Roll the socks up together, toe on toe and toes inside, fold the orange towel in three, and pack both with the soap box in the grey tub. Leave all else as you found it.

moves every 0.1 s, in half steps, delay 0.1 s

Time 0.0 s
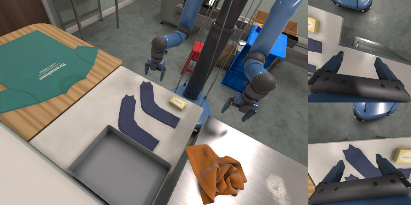C553 R515672429500600500591500459094e559629494 L613652352500600500591500459094e646617420

hold
B501499500
B505495499
B511490497
B516485495
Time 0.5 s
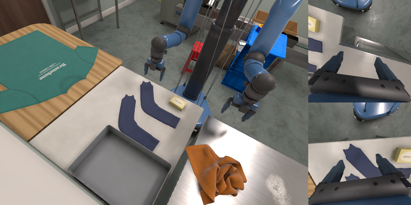C553 R513671428500600500591500458094e556629493 L610651351500600500591500459094e643617419

R493504497 B520481494
B524478493
B527475492
B530472491
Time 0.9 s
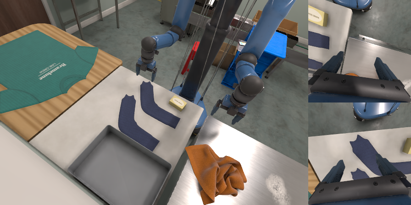C553 R497672425500600500590500456094e543629489 L593652346500600500590500457094e628617413

B532470491
B533469491
B533468490
B533468490
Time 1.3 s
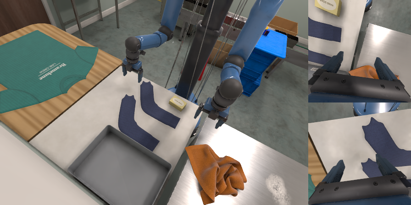C553 R476672421500600500589500454094e524629484 L569652339500600500589500454094e606617406

B533469491
B531471491
B528473491
B525476493
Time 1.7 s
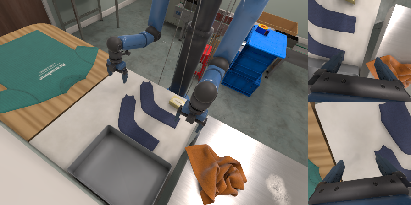C553 R456672418500600500587500451094e505629479 L546652333500600500587500452094e585617399

B522480494
B518484495
B513488496
L504498501 B508493498
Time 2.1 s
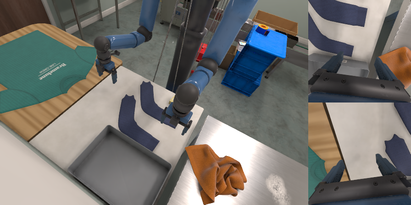C553 R444672417500600500587500450094e494629477 L533652330500600500587500450094e573617395

hold
hold
hold
hold
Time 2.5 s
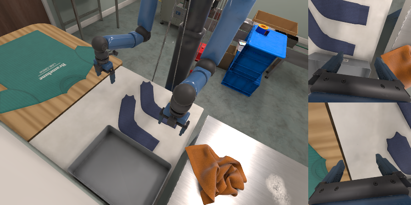C553 R444671416500600500587500450094e494629477 L533652330500600500587500450094e573617395

hold
hold
hold
hold
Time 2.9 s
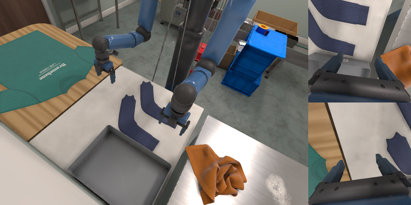C553 R443672416500600500586500450094e494629477 L532652330500600500587500450094e573617395

hold
R512498497500510500496
R523500493498520498488
R534502488498530498500
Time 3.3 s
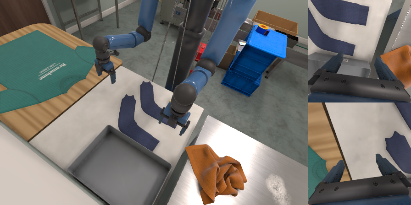C553 R446672416500600499582499443094e494629477 L533652330500600500587500450094e573617395

R544502486498538498477
R556504484496546499500
R563504480495554497489
R567502479495558497500
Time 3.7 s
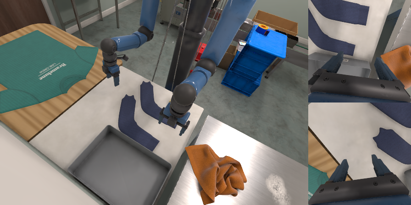C553 R458672412501600496558497418060e498630480 L533652330500600500587500450094e573617395

R567502477493558497489
R565504480493556497500
R563504480495556495493
R555508482495550497500
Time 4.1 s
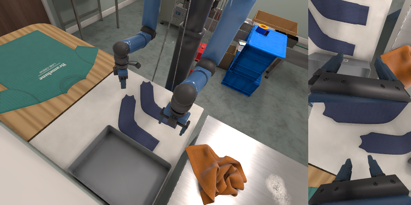C553 R472673407500600492517492402042e502630484 L533652330500600500587500450094e573617395

R544514486495540497500
R527530492498524498500
R510544498
R502532500500502498500
